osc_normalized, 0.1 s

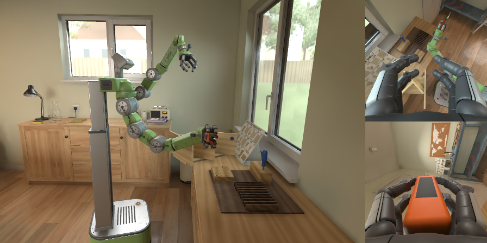R 459 -713 1086, -22 -96 20, -12 -18 -98, 35, tips 18 -25 144, 18 25 145, -18 26 146, -18 -24 145. L 499 -224 1424, 17 -62 -77, -97 -26 0, 30, tips 18 22 147, 18 -23 147, -18 -23 146, -18 23 146. Base. Camera 74 -1603 1362, 26 94 -20, 97 -26 1

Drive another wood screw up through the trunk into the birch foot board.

[0.044, -0.002, -0.029, 0.110, -0.020, -0.002, 0.69, 0.000, 0.000, 0.000, 0.000, 0.000, 0.000, 0.000, 0.000, 0.000, 0.000, 0.000, 0.000, 0.000, 0.000, 0.000, 0.000, 0.000, 0.000, 0.52, 0.000, 0.000, 0.000, 0.000, 0.000, 0.000, 0.000, 0.000, 0.000, 0.000, 0.000, 0.000, 0.000, 0.000, 0.000]
